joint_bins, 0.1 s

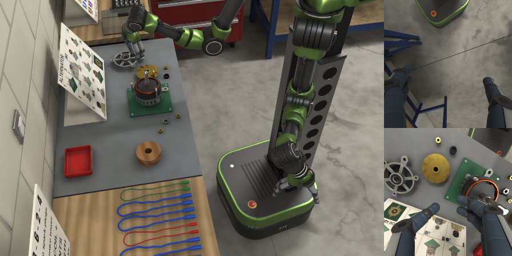R joints 14 18 104 -31 -97 -135, 552 -391 198, -1 3 -100, -35 94 3, 30, tips 0 -24 146, 12 23 147, -12 23 147. L joints 51 -14 124 -42 -106 -101, 198 480 100, 0 0 -100, -81 59 0, 126, tips 0 75 145, 12 -74 147, -12 -74 147. Torso joints 676. Base. Camera 798 1129 1439, -20 -62 -76, -94 34 -3

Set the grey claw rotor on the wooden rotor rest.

119 127 133 124 121 132 61 128 128 128 128 128 128 128 128 128 128 128 128 128 128 128 255 128 128 128 128 128 128 128 128 128 128 128 128 128
